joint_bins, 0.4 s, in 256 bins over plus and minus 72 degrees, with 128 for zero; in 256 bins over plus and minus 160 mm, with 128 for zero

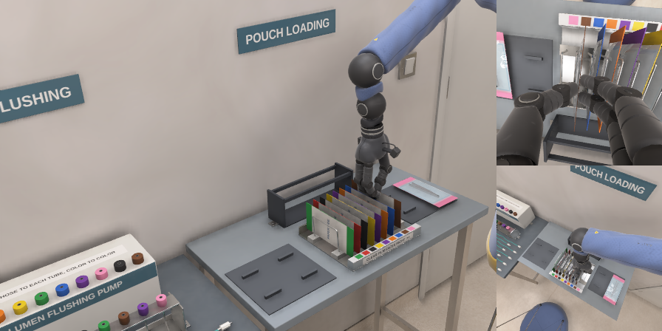R joints 100 46 -124 125 -70 -8 91, 568 -287 127, -4 -10 -99, 26 96 -10, 0, tips 0 -12 176, 15 9 178, -15 8 179. Torso joints 864. Base. Camera 21 936 859, 57 -69 -44, -79 -61 -6

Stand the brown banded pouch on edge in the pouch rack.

128 128 128 128 128 128 128 0 128 123 130 128 132 129 128 132 129 128 128 128 128
